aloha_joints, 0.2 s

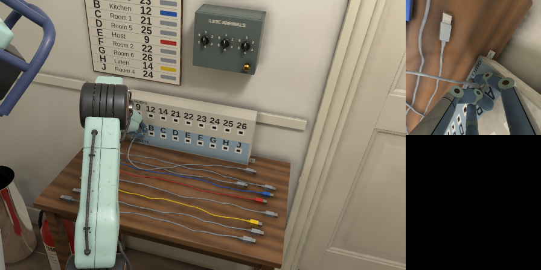R joints -22 22 88 -28 35 44, 611 183 64, 47 -3 -88, 88 -6 47, 18, tips 0 25 109, 13 3 143, -13 2 142. Torso joints 83. Base. Camera -409 -289 843, 80 17 -57, 24 -97 6
[-0.381, 0.379, 1.536, -0.494, 0.609, 0.775, 0.13, 0.000, 0.025, 0.109, 0.013, 0.003, 0.143, -0.013, 0.002, 0.142, 0.083, 0.000, 0.000, 0.000]

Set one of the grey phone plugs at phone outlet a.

[-0.374, 0.398, 1.503, -0.481, 0.617, 0.755, 0.03, 0.000, 0.025, 0.109, -0.001, 0.001, 0.136, 0.000, 0.003, 0.136, 0.083, 0.000, 0.000, 0.000]
